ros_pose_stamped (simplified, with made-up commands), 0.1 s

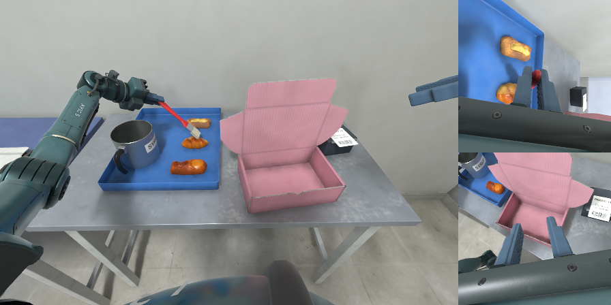R 494 -229 375, 43 63 -65, 82 -57 -1, 34. L 689 414 183, 72 -44 -53, 6 -73 68, 10. Base. Camera 111 19 530, 72 17 -68, 23 -97 0
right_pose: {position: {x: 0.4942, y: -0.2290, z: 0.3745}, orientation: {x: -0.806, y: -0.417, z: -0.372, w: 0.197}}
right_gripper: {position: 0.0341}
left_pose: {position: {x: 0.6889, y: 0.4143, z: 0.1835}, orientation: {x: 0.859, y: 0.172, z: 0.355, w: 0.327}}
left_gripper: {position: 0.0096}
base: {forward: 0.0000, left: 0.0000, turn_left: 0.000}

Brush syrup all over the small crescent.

right_pose: {position: {x: 0.4938, y: -0.2291, z: 0.3747}, orientation: {x: -0.805, y: -0.417, z: -0.372, w: 0.197}}
left_pose: {position: {x: 0.6950, y: 0.4055, z: 0.1664}, orientation: {x: 0.857, y: 0.174, z: 0.357, w: 0.328}}
left_gripper: {position: 0.0000}
base: {forward: 0.0000, left: -0.0001, turn_left: 0.000}
